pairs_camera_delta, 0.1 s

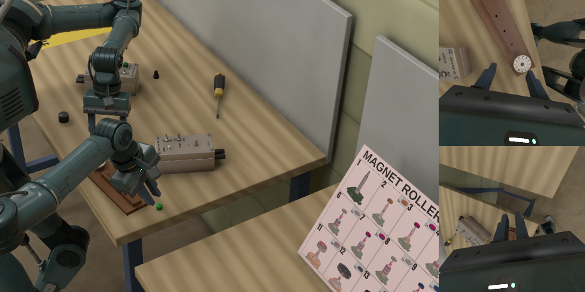R -148 110 1615, 31 64 70, -49 74 -46, 15. L -282 -21 1847, -6 89 46, -100 -8 2, 63. Base. Camera 1247, 2 -78 -63

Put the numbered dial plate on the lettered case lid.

R: position x=+0 y=+5 z=-6 rotation rx=+0.2 ry=-0.6 rz=-1.3 | L: position x=-29 y=+20 z=+12 rotation rx=+7.5 ry=-0.7 rz=-1.8 | base forward=+0 left=+0 turn_left=+0.0
